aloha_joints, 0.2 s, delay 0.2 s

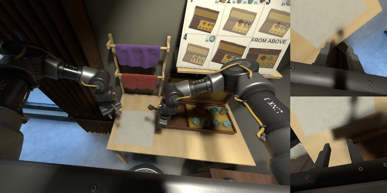R joints 84 10 -116 106 -60 -14 101, 423 -65 114, 2 9 -100, 99 -14 0, 40. L joints 92 30 -121 113 -61 -10 26, 444 226 147, 0 1 -100, -58 81 1, 40. Torso joints 888. Base. Head 5 52. Camera 126 6 758, 62 5 -78, 8 -100 0
[1.604, 0.518, -2.119, 1.971, -1.071, -0.169, 0.455, 0.36, 1.465, 0.176, -2.033, 1.843, -1.043, -0.249, 1.762, 0.36, 0.888, 0.000, 0.000, 0.000, 0.079, 0.899]

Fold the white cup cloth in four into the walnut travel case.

[1.538, 0.496, -2.106, 1.927, -1.062, -0.214, 0.750, 0.36, 1.456, 0.118, -2.028, 1.774, -1.043, -0.219, 1.693, 0.36, 0.892, 0.000, 0.000, 0.000, 0.078, 0.898]
